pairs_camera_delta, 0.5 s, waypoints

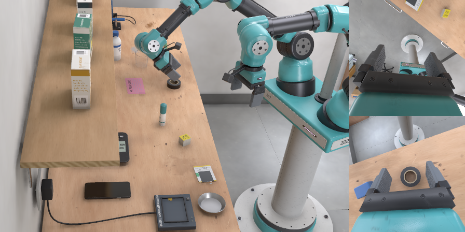R 7 -195 2179, 68 60 42, -2 59 -80, 82. L 228 -70 1598, -8 80 59, -48 -55 68, 94. Camera 1200, 8 -80 -59

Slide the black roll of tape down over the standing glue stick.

R: position x=-4 y=+29 z=+19 rotation rx=+0.0 ry=-0.1 rz=+0.0
